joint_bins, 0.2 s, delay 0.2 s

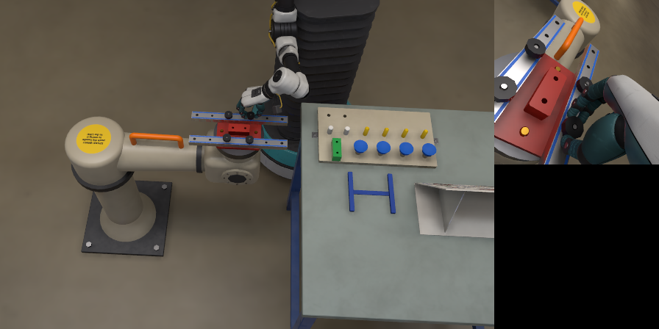R joints 14 3 92 -36 -109 90, 403 -354 912, 1 0 -100, -21 -98 0, 23, tips 17 29 124, 23 66 125, 6 67 125, -10 43 56, -22 42 51. Torso joints 441. Base. Camera 1456 -540 2524, -47 8 -88, 13 99 2

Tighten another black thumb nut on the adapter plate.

125 128 132 129 134 119 56 128 122 129 128 132 129 128 132 129 128 128 128 128 128 128 128 128 128 128
